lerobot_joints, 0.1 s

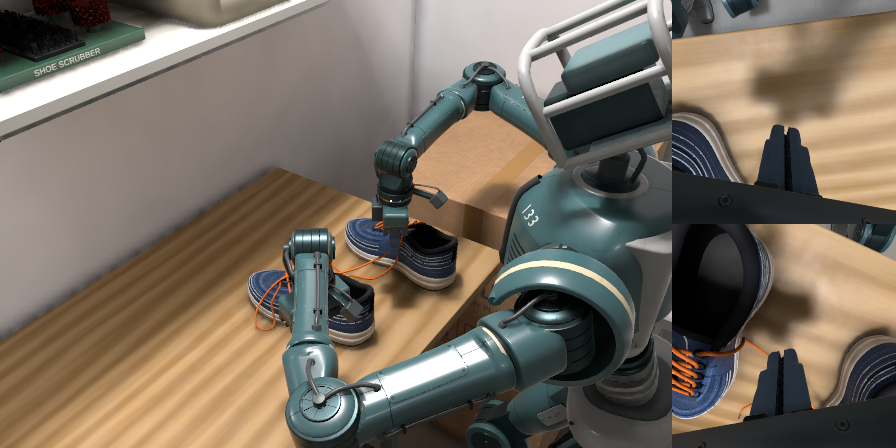R joints 99 35 -101 114 94 -83 56, 392 -107 116, 0 -2 -100, -38 92 -2, 3. L joints 77 48 -76 113 83 -97 32, 418 189 106, 1 1 -100, 52 85 1, 3. Torso joints 372. Base. Camera 24 884 919, 37 -73 -57, -90 -43 -3
{"right_j1.pos": 98.8, "right_j2.pos": 35.0, "right_j3.pos": -100.6, "right_j4.pos": 114.3, "right_j5.pos": 94.0, "right_j6.pos": -83.0, "right_j7.pos": 56.0, "right_grip.pos": 3, "left_j1.pos": 76.5, "left_j2.pos": 47.7, "left_j3.pos": -76.3, "left_j4.pos": 113.0, "left_j5.pos": 82.5, "left_j6.pos": -97.3, "left_j7.pos": 32.1, "left_grip.pos": 2, "t1.pos": 371.8, "forward.pos": 0.0, "left.pos": 0.0, "turn_left.pos": 0.0}

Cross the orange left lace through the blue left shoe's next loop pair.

{"right_j1.pos": 94.4, "right_j2.pos": 33.8, "right_j3.pos": -103.6, "right_j4.pos": 111.4, "right_j5.pos": 89.5, "right_j6.pos": -78.9, "right_j7.pos": 67.8, "right_grip.pos": 0, "left_j1.pos": 72.3, "left_j2.pos": 45.1, "left_j3.pos": -78.4, "left_j4.pos": 109.1, "left_j5.pos": 77.4, "left_j6.pos": -93.5, "left_j7.pos": 42.8, "left_grip.pos": 0, "t1.pos": 372.3, "forward.pos": 0.0, "left.pos": 0.0, "turn_left.pos": 0.0}
